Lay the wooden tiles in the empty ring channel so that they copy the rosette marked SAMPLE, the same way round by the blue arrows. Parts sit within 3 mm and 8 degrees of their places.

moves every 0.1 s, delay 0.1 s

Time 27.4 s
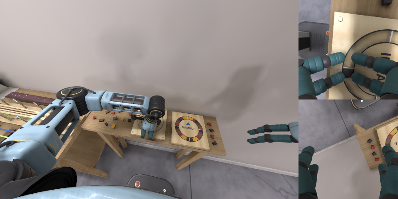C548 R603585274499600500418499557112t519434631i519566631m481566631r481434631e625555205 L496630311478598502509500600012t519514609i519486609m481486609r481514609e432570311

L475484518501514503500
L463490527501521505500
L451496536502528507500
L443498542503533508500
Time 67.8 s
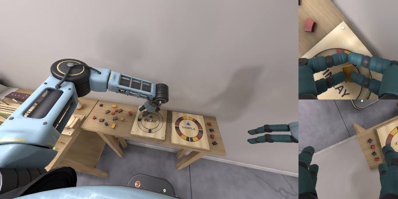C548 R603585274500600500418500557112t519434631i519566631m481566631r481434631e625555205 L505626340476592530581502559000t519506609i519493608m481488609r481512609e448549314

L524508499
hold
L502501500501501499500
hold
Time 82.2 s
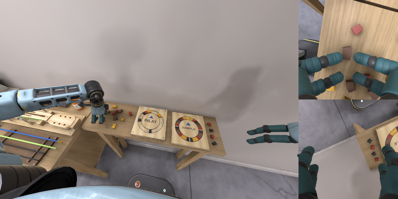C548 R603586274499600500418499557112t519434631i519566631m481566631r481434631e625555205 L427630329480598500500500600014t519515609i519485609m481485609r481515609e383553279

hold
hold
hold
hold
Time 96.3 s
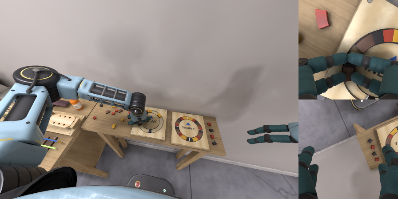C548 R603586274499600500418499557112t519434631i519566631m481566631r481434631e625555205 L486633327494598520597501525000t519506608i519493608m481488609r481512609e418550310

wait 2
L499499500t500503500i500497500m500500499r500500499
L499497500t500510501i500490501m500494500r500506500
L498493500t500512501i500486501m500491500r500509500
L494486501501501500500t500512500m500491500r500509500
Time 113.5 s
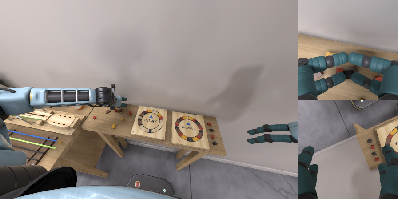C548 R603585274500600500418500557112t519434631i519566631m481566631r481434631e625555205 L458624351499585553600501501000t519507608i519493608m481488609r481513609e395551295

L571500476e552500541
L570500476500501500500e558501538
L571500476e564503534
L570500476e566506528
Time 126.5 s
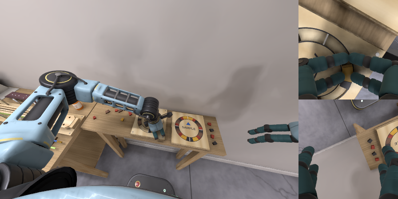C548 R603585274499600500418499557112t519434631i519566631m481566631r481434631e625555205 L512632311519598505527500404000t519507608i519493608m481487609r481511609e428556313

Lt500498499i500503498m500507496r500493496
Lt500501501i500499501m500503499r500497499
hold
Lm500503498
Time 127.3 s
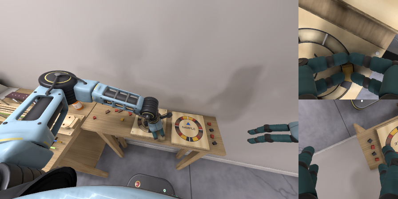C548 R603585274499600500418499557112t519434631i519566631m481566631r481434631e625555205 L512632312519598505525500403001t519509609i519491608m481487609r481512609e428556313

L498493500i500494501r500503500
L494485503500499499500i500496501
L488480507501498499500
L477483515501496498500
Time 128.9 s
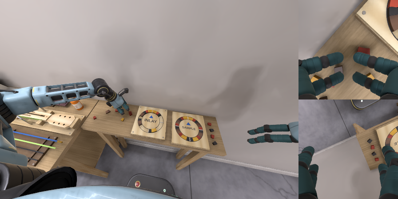C548 R603585274499600500418499557112t519434631i519566631m481566631r481434631e625555205 L461629348531593519552499415013t519515609i519486609m481485609r481515609e389555288

L491503505501498500500
hold
hold
hold
hold
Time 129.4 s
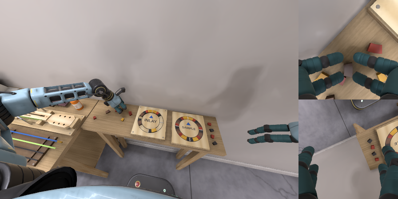C548 R603585274500600500418499557112t519434631i519566631m481566631r481434631e625555205 L458629350531593520554500416013t519515609i519486609m481485609r481515609e389556287

L500508499
L500515499
L500517499
L500513499
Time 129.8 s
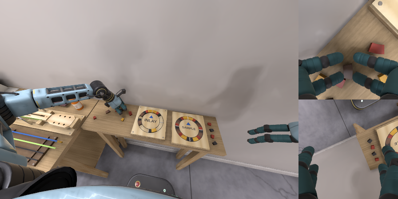C548 R603585274500600500418500557112t519434631i519566631m481566631r481434631e625555205 L458633349531593520554500416013t519515609i519486609m481485609r481515609e389557288

L499507499
hold
hold
L500500499
hold
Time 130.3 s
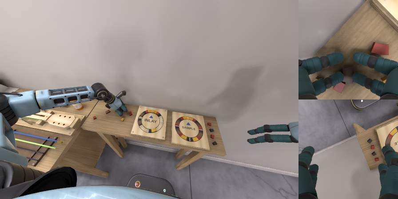C548 R603585274500600500418500557112t519434631i519566631m481566631r481434631e625555205 L458635349531593520554500416013t519515609i519486609m481485609r481515609e390557288

hold
Lt500495500i500505500m500505500r500495500
hold
Lt500495500i500505500m500503500r500498500
Lt500495500i500505500m500499500r500501500
Lt500495500i500505500m500499499
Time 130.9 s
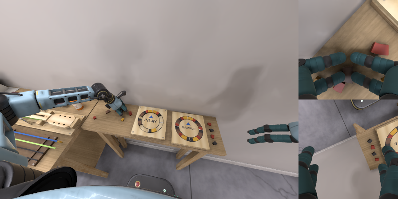C548 R603585274500600500418499557112t519434631i519566631m481566631r481434631e625555205 L458635350531593520554500416003t519510609i519490609m481487610r481513610e390557289

Lt500495500i500505500
L499499499t500500498i500501498m500504498r500497498
L499497499r500496498
L502492499500499500500t500499498i500502497m500506498r500495498
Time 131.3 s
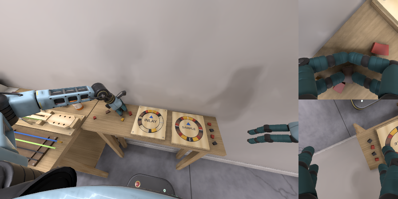C548 R603585274499600500418500557112t519434631i519566631m481566631r481434631e625555205 L458635349531593520554500416000t519507609i519493609m481488609r481513609e389557288

L507483498500495500500i500503498e501493502
L516476497501490500500t500496499i500505498m500507497r500493497e503489505
L529474494501483500500t500499499i500502499m500504498r500496498e509490511
L542479491500475500500
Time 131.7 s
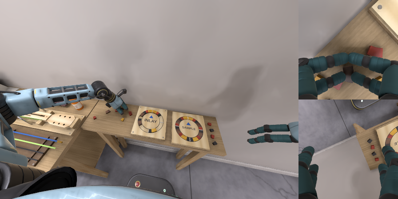C548 R603585274500600500418500557112t519434631i519566631m481566631r481434631e625555205 L462629349529593523560501420000t519506609i519494608m481488610r481512609e391554290

L554487489500468500500t500499499r500496498
L562494487500463499500
L566498485501461499500
L567499484501460499500
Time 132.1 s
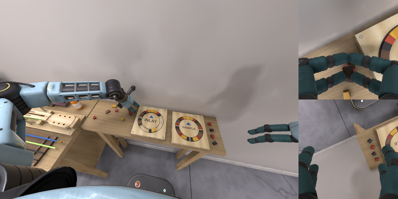C548 R603585274500600500418500557112t519434631i519566631m481566631r481434631e625555205 L480625346518593531585501448000t519506608i519494608m481488610r481512610e404554302

L566499483501459499500
L564500482501460499500e580507529
L561501482501462500500t500499500
L555503483501466500500
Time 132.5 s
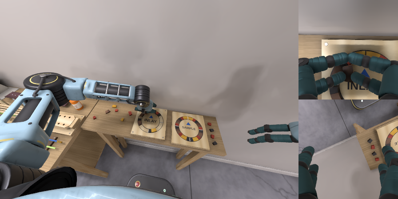C548 R603585274500600500418500557112t519434631i519566631m481566631r481434631e625554204 L502626340502593537600501494000t519506608i519494608m481488610r481512610e431557313

L543507485501473500500i500501499
L530508489501481499500t500499499
L515506493
L505503497500496499500
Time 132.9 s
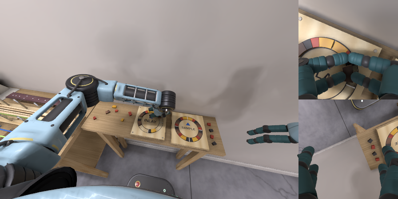C548 R602586274499600500418500557112t519434631i519566631m481566631r481434631e624555204 L516629336490593536597501524000t519506609i519493608m481488610r481512610e447561314

hold
hold
hold
L499499501500504500500
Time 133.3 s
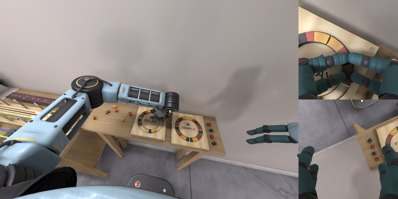C548 R603586274500600500418499557112t519434631i519566631m481566631r481434631e625555204 L517629335490593536596501526000t519506609i519493608m481488610r481512610e448562314

L499499502500507500500
L499501501500507500500
L499504500
L499506499
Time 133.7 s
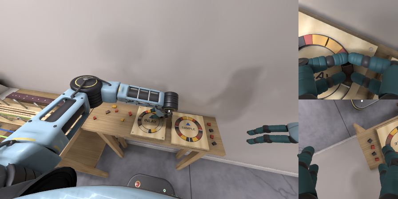C548 R603586274499600500418499557112t519434631i519566631m481566631r481434631e625555204 L517630336492593536598501520000t519506609i519493608m481488610r481512610e447562314

L499506499
L498504499
L497503499
L498502500
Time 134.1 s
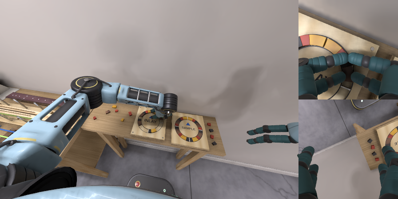C548 R603586274499600500418499557112t519434631i519566631m481566631r481434631e625555204 L517631336492593536598501519000t519506609i519493608m481488610r481512610e447562314

L500502501500499500500
L500501501500497500500
L498501501501496499500
hold
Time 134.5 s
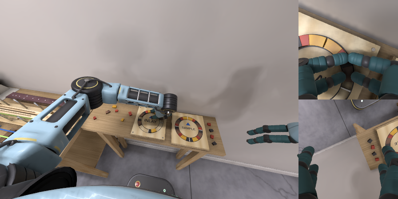C548 R603586274500600500418499557112t519434631i519566631m481566631r481434631e625555205 L517632337491593536598501521000t519506609i519493608m481488609r481512610e448563314

hold
L499501501500499500500
Li500502499
hold
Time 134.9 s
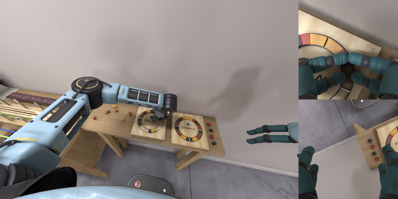C548 R603586274499600500418499557112t519434631i519566631m481566631r481434631e625555205 L517632337491593536597500523000t519506609i519493608m481488609r481512610e447563314

hold
Lt500500499i500500499m500503499r500497498
L499499501t500506501i500494501m500498500r500502499
L499497501t500510500i500487501m500492500r500508499
L497493501t500514501i500486501m500490500r500510500
L492486500500501500500r500508500
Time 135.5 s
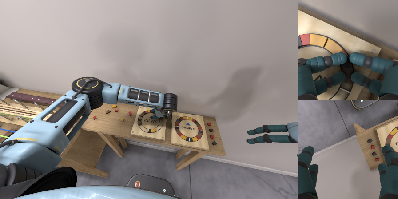C548 R603586274499600500418499557112t519434631i519566631m481566631r481434631e625555204 L517632337491593536597500523011t519513609i519486609m481485609r481516609e447562314

L484481501
L470484505500503500500
L455491509500504500500
L440497513500505500500
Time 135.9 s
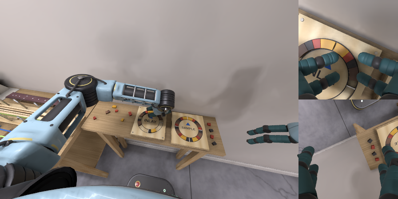C548 R602586274499600500418499557112t519434631i519566631m481566631r481434631e624555204 L510626338492593536598500521027t519522610i519478609m481478609r481522609e437559314

L430499515500506500500
L424499515500506500500
L422499515500506501500
L422499515500506501500
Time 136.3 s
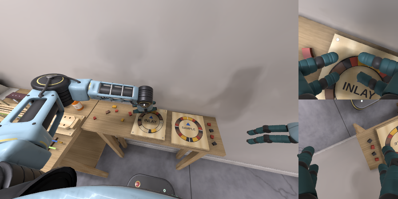C548 R603586274499600500418499557112t519434631i519566631m481566631r481434631e625555204 L487626344495593537599499514027t519522610i519478609m481478609r481522609e413557307

L422500516500506501500
L426503515500506500500
L431507514500506500500
L444511511500505501500
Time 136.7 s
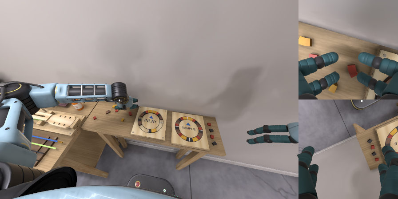C548 R603586274499600500418499557112t519434631i519566631m481566631r481434631e625555204 L461627349498593537600500506027t519522610i519478609m481478609r481522609e394556294

L458512508500503501500
L475509504500502501500
hold
hold
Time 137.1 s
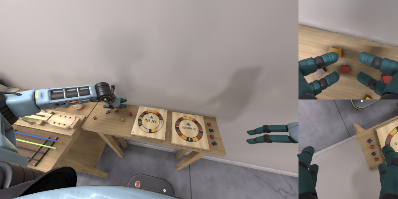C548 R603586274499600500418499557112t519434631i519566631m481566631r481434631e625555204 L448630352499593537600500502027t519522610i519478609m481478609r481522609e389557288

hold
hold
L499507499t500495500i500505500m500505500r500495500
L499514499500499500500
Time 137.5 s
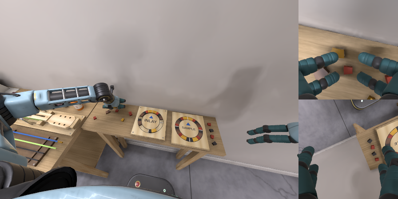C548 R603586274500600500418499557112t519434631i519566631m481566631r481434631e625555204 L447632352499593537600501502023t519519610i519480609m481480609r481520609e389557288

L499516499t500495500i500505500m500505500r500495500
L500513499t500495500i500505500m500505500r500495500
Lt500495500i500505500m500505500r500495500e502500503
L500503499t500495500i500505500m500505500r500495500
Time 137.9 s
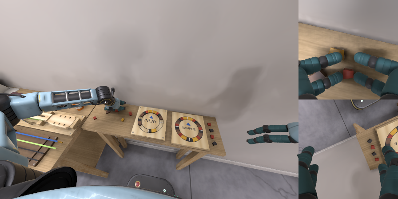C548 R603586274500600500418500557112t519434631i519566631m481566631r481434631e625555204 L447636352498593537600501502013t519514610i519485609m481485609r481515609e390558289

Lt500495500i500505500m500505500r500495500
Lt500495500i500505500m500505500r500495500
Lt500495500i500505500m500499500r500501500
Lt500495500i500505500
